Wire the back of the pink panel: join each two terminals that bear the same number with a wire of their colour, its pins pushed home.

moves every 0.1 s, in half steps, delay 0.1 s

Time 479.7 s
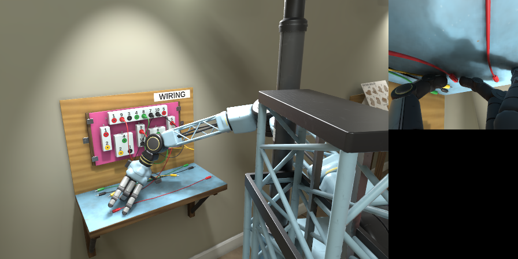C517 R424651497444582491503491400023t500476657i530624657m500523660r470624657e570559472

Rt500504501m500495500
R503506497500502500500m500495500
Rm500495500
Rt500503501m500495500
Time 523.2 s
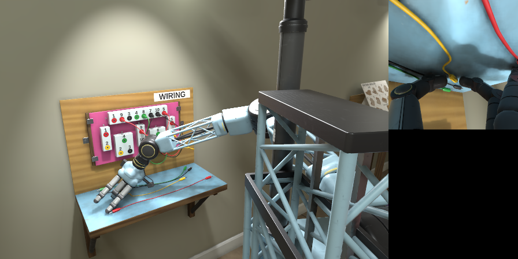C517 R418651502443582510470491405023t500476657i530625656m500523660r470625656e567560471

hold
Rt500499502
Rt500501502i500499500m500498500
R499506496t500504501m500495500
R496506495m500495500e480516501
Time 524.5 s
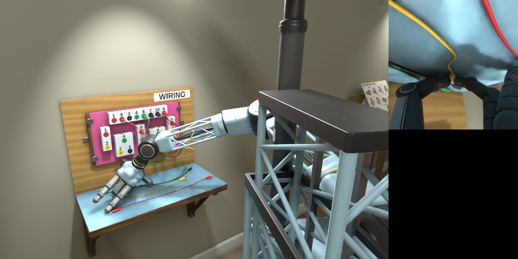C517 R417651502443582510470491405005t500483658i530623659m500511661r470625656e567561472

R503492497i500496503r500493506
R505484493t500508495i500495504m500487492r500493506
R514474486t500509495i500497503m500486492r500492506
R524470475r500493506
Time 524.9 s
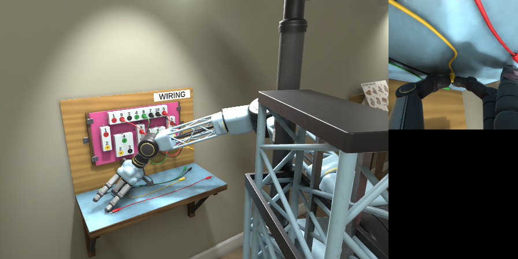C517 R417649501444582510470491405004t500483658i530614666m500511660r470618663e567559471

R533470468t500510495i500500499m500485492r500493505
R536476462t500508496i500496503m500488494r500492505
R530482467i500493505r500494504
R521486478i500492505m500488493r500493504
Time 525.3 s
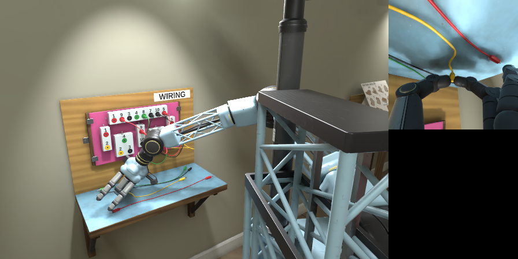C517 R424643494443582511469492405004t500483658i530613666m500511661r470608670e572550469

R510496490i500495503r500493504
R505498496i500496502
Ri500494503r500495502e487514503
Rr500496502
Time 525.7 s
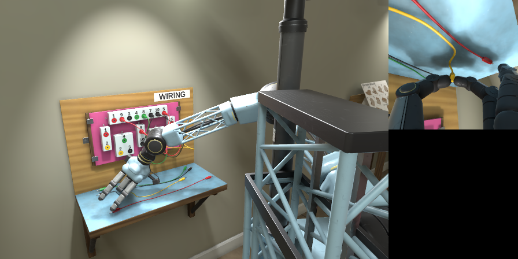C517 R425642492444582511469492405004t500483658i530606671m500511661r470601673e575547468

Ri500494503r500496502
Ri500495503r500496502
hold
R505502503 B500500501
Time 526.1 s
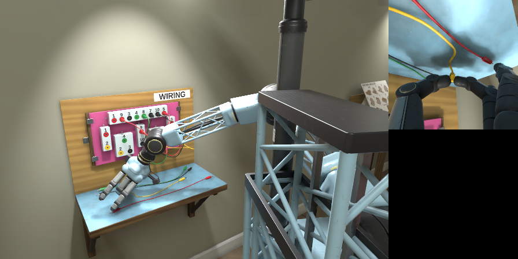C517 R425642492444582511469491405004t500483658i530599675m500511661r470596676e575548469

B500500503
R507500505 B500500506
R508500506500502500500 B500500509
R512500511 B500500512
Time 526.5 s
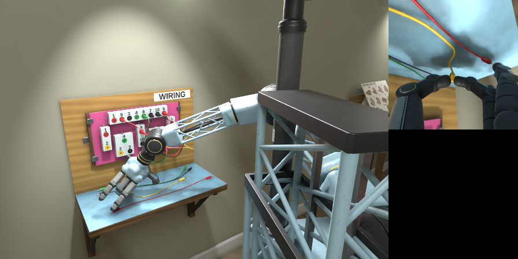C517 R425642492443582510470491405004t500483658i530597676m500511661r470595676e575548469

R514500514500502500500 B500500514
R520500520500504500500 B500500515
R527500525500506500500 B500500517
R530500530500506500500 B500500519
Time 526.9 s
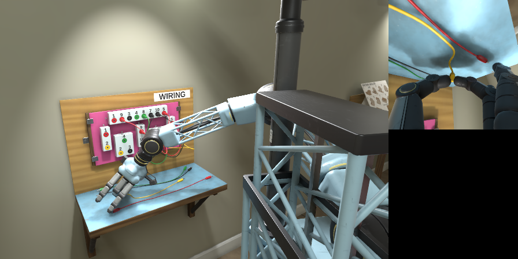C517 R422642489443582509472491404004t500483658i530597676m500511661r470595676e573548469

R532502534500506500500 B500500521
R534502537500506500500 B500500522
R537500540500508500500 B500500523
R542500544500508500500e515502504 B500500524
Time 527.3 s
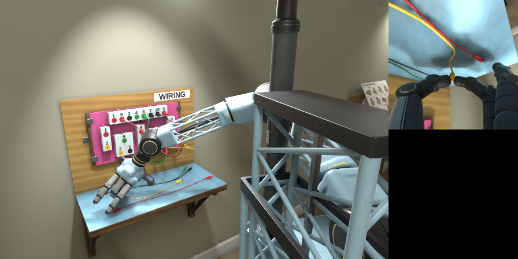C517 R420642487443582508473491404004t500483658i530597676m500511661r470595676e571547469

R544500546500510500500e519500504 B500500525
R545502550500510500500e519500505 B500500526
R546502550502510499500e520498502 B500500526
R548500551502510499500e523498503 B500500525
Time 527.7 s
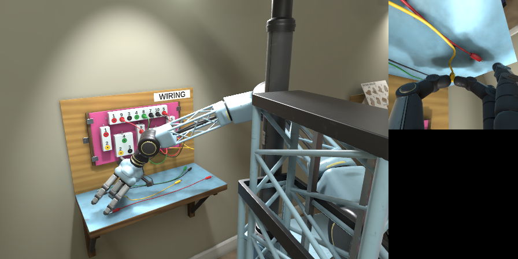C517 R419642485443582508474491404004t500483658i530597676m500511661r470595676e569546470

R549500553500510500500e523498504 B500500524
R548500554500510500500 B500500524
R546502551500508500500 B500500524
R543500548500508500500 B500500523
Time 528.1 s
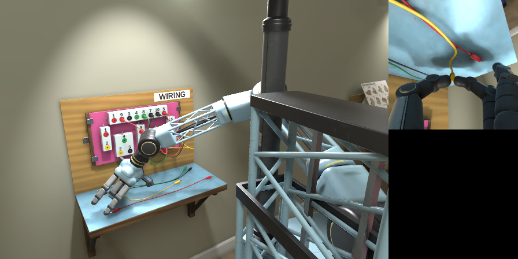C517 R419642486444582509474492404004t500483658i530597676m500511661r470595676e569545470

R544500548500510500500 B500500521
R545502548500510500500 B500500519
R543502545500508500500 B500500517
R539502542500508500500 B500500515
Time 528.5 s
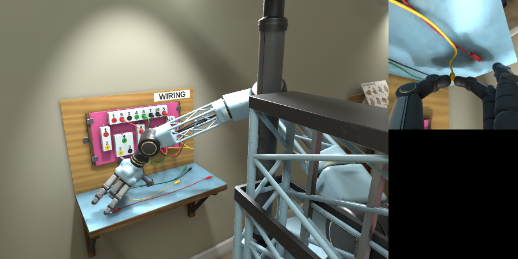C517 R420642486443582509473492404004t500483658i530597676m500511661r470595676e569543470

R534500538500506500500e514502503 B500500513
R530500534500506500500e510504503 B500500511
R526502531500506500500 B500500509
R522500524 B500500506
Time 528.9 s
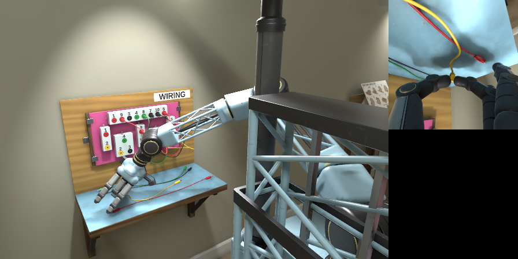C517 R422642488444582509472492404004t500483658i530597676m500511661r470595676e570543471

R519500519500504500500 B500500504
R517502517
R513502512500502500500
R510500509500502500500
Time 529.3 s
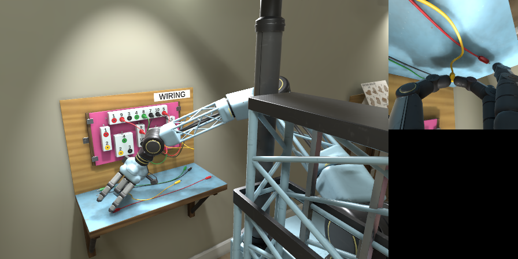C517 R424642490444582510471492405004t500483658i530597676m500511661r470595676e571543471

R508500506
hold
hold
hold
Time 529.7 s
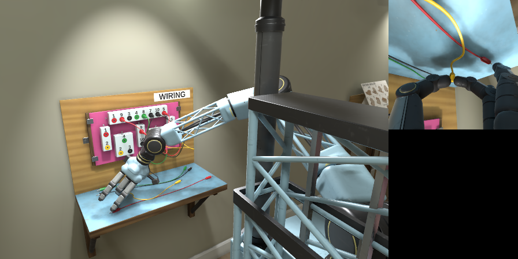C517 R425642491444582510470492405004t500483658i530597676m500511661r470595676e572542471

hold
Re488510502
Re494522508
Re498530513
Re498532513
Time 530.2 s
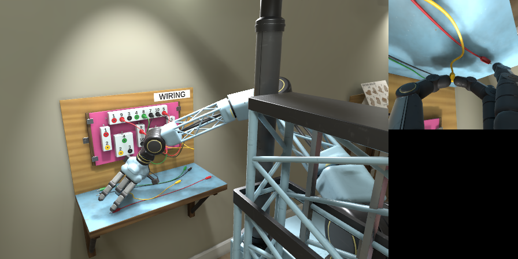C517 R425642491444582510470492405004t500483658i530597676m500511661r470595676e573544472

R504498501e496520508
R509492497502504499500e492496496
R519482493505508496500e488464483
R530470488510512492500e482432468
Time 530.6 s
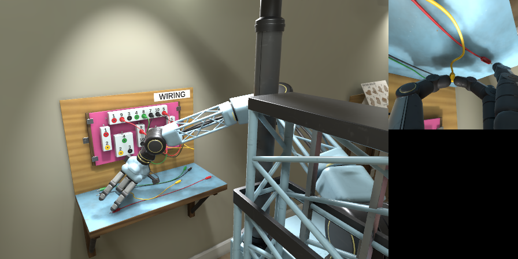C517 R426641491444582511469492405004t500483658i530597676m500511661r470595676e576548474

R539458484513516489500t500508495i500500499r500499500e481416458
R546448480516522486500t500510494m500485491e478408448
R546442480519526483500t500512493m500482489e468404439
R541442484521530482500t500513492i500498501m500480487e453408432
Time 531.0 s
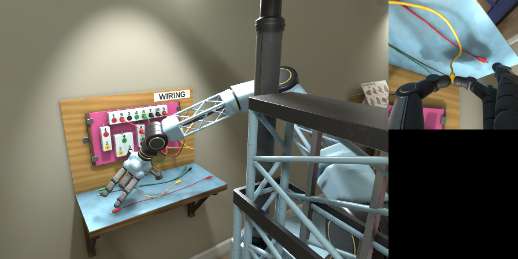C517 R433633489452584524459502409004t500483658i530596676m500511661r470594676e576532467

R530448489523530481500t500515491m500478485e438422433
R519456500523530481500t500516489m500476483e426444439
R504460505522530479500
R494464513521532480500
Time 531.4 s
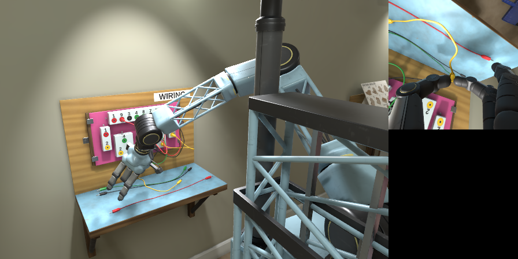C517 R439623487469584545443522421004t500483658i530595676m500511661r470594676e568516454

R486468522521532482500e402512475
R480474528523530481500e396530481
R474480535523530481500e387538480
R466482537521528482500e385540474
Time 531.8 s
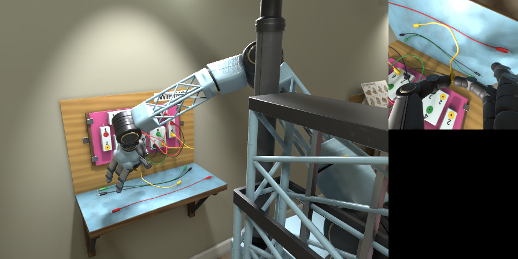C517 R438615492491578562432540439004t500483658i530594677m500511661r470594676e553515448

R466484542518524485500e393546478
R467492545515520488500e406552484
R469494545512514492500e420552490
R471498540506508494500
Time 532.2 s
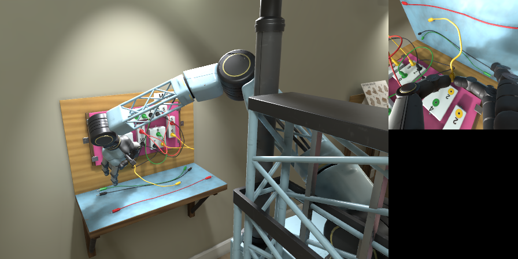C517 R431612500510570571428554457004t500483658i530594677m500511661r470594676e535522445

R480500534
R487500524t500515490m500477484e472532504
R495502515503500501500t500514491i500499500m500479486r500499500e482528508
Rt500510493i500497501m500484490r500497501
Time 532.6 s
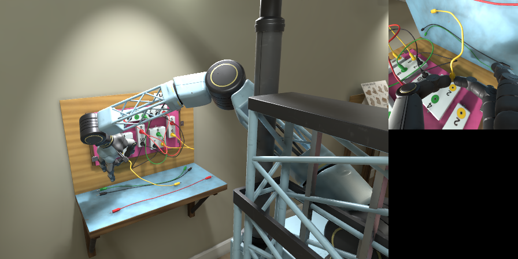C517 R427611507515568572428557461004t500483658i530594677m500511661r470594676e528529445

R501500502t500508495m500488493
Ri500499500r500499501
Ri500501500r500501500
hold
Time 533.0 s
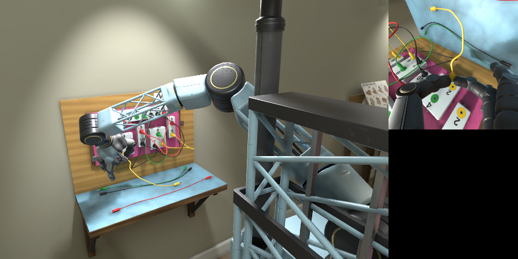C517 R426611508515567573428557462004t500483658i530592677m500511661r470592677e528530446

hold
R495500510497498499500
R488496519495496498500
R481496526495494498500
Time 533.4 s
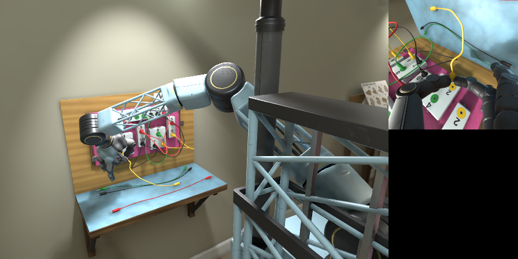C517 R425611508514567572428557461004t500483658i530594677m500511661r470593677e528530446

R483496523497494497500i500501499r500501499e477536508
R488498519e481540513
R495504517m500487492e485536512
Rm500488493
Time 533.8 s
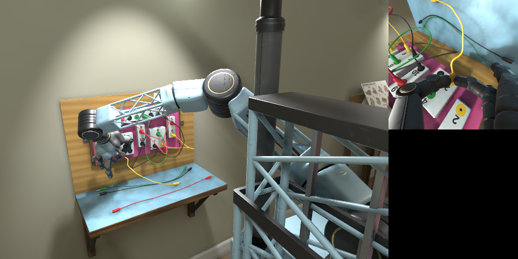C517 R422610513514569571431558457004t500483658i530594677m500511661r470593676e526536448

hold
hold
hold
R501502504
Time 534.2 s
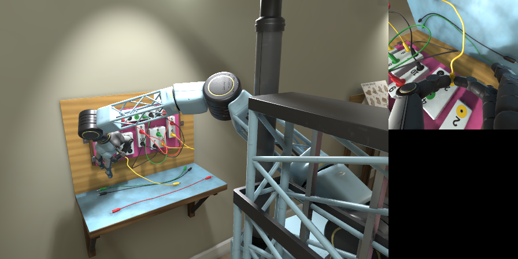C517 R421610514513569571431558457004t500483658i530594676m500511661r470594676e526537450

R498502507
R498502507
R498502507
R500502506
